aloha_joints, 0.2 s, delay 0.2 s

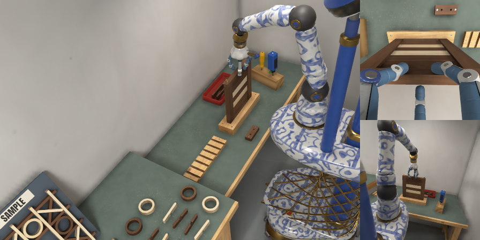R joints -26 8 -37 113 5 56 -72, 452 -56 319, 8 -2 -100, 51 86 2, 45, tips 0 -31 147, 26 15 146, -27 16 147. Torso joints 536. Base. Camera -239 1208 1395, 49 -53 -69, -82 -55 -15
[-0.456, 0.143, -0.640, 1.965, 0.090, 0.982, -1.257, 0.32, 0.000, -0.031, 0.147, 0.026, 0.015, 0.146, -0.027, 0.016, 0.147, 0.536, 0.000, 0.000, 0.000]

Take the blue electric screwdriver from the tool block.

[-0.450, 0.104, -0.652, 1.866, 0.061, 1.114, -1.163, 0.34, 0.000, -0.033, 0.147, 0.027, 0.016, 0.147, -0.028, 0.016, 0.147, 0.536, 0.000, 0.000, 0.000]
